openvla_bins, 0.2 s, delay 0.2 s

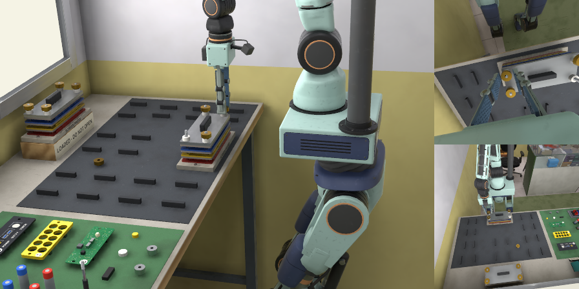R 18 -114 1869, 4 91 41, -22 41 -88, 35. Base. Camera 776, -5 -91 -41

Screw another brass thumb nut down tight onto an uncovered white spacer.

128 128 128 125 51 92 65 128 128 128
